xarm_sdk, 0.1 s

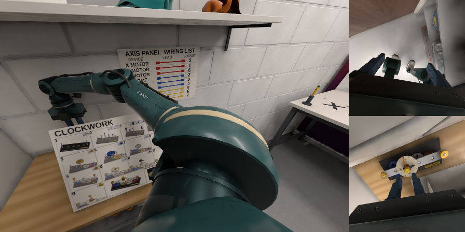R 618 -363 939, 1 0 -100, -85 -53 0, 27. L 292 112 665, 10 -6 -99, 13 -99 7, 110. Base. Head -72 34. Camera 56 -84 1311, 25 -79 -57, -95 -31 0
right.set_servo_cartesian([618.1, -363.1, 939.0, -179.8, -0.3, -57.7])
right.set_gripper_position(207)
left.set_servo_cartesian([291.7, 112.3, 664.6, 176.0, -5.4, 8.0])
left.set_gripper_position(850)
base.move(0.0, 0.0, 0.0)
head.move(-72.2, 34.5)

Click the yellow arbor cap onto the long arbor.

right.set_servo_cartesian([618.3, -363.1, 953.2, -179.9, -0.2, -57.8])
left.set_servo_cartesian([291.6, 112.3, 664.6, 176.0, -5.4, 8.0])
base.move(-0.1, -0.2, 0.0)
head.move(-72.1, 34.5)
